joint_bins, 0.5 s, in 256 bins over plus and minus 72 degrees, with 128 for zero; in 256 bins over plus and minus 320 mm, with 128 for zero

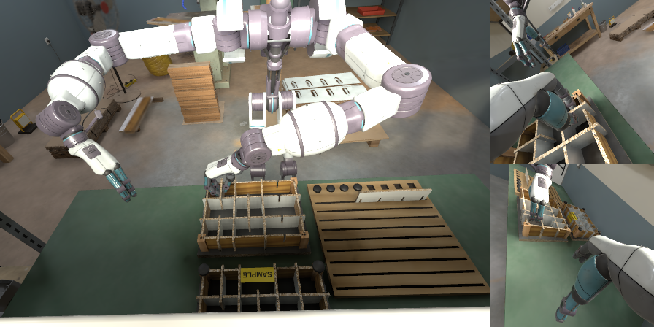R joints 98 86 -82 92 117 -60 -51, 623 -576 187, 0 0 -100, 66 75 0, 119, tips 21 -14 152, 30 130 154, 6 130 155. L joints 106 15 -102 97 93 -37 -15, 589 -246 95, 1 -7 -100, 4 100 -7, 1, tips 22 -48 153, 29 -69 154, 6 -69 155. Torso joints 498. Base. Camera 1139 -123 772, -70 -4 -71, 1 100 -6

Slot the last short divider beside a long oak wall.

128 128 128 128 128 128 128 255 128 128 128 128 128 128 128 128 128 127 128 127 127 127 129 127 0 128 128 128 128 128 128 128 128 128 128 128 128 128
